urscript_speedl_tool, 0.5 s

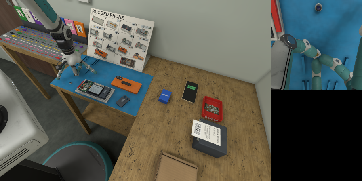R -330 578 584, 0 100 0, -29 0 96, 10, tips 0 -13 133, 106 -34 135, 8 10 133, -8 11 133, -104 -34 137. Base. Camera 604, 3 79 62, 100 -4 0

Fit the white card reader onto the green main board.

speedl(in_tool([-0.019, -0.073, -0.035, 0.00, 0.00, 0.37]), a=5)
rq_move(255)
set_thumb([0.000, 0.000, 0.000])
set_index([-0.008, 0.002, 0.005])
set_middle([0.000, 0.000, 0.000])
set_ring([0.000, 0.000, 0.000])
set_little([0.000, 0.000, 0.000])
set_base([0.000, 0.000, 0.000])
